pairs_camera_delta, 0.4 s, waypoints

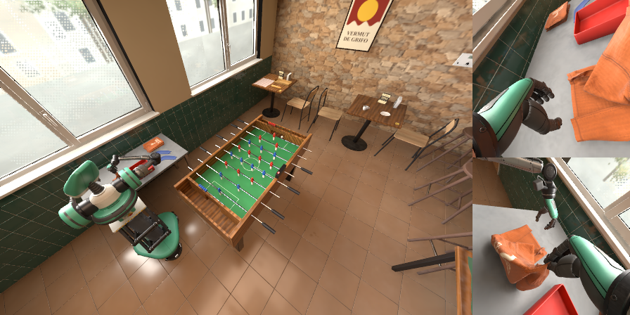R -1221 149 1591, -2 66 75, -100 -4 1, 0, tips 12 47 124, 23 54 127, 4 51 127, -12 47 122, -27 49 109. L -1471 270 1662, 7 66 74, -11 75 -66, 47, tips 15 -16 124, 21 -78 125, 4 -78 125, -13 -78 122, -27 -80 109. Base. Camera 1436, -6 -67 -74

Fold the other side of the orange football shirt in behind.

R: position x=+14 y=+0 z=-6 rotation rx=-0.7 ry=+1.9 rz=+1.3 thumb thumb_x=+5 thumb_y=+17 thumb_z=-7 index index_x=-4 index_y=-17 index_z=-6 middle middle_x=+1 middle_y=-9 middle_z=-5 ring ring_x=+0 ring_y=+0 ring_z=+0 little little_x=+0 little_y=+0 little_z=+0 | L: position x=+4 y=-13 z=+16 rotation rx=+0.2 ry=+1.7 rz=+1.9 grip=+1 thumb thumb_x=+0 thumb_y=+0 thumb_z=+0 index index_x=+0 index_y=+0 index_z=+0 middle middle_x=+0 middle_y=+0 middle_z=+0 ring ring_x=+0 ring_y=+0 ring_z=+0 little little_x=+0 little_y=+0 little_z=+0 | base forward=+1 left=+0 turn_left=+0.0
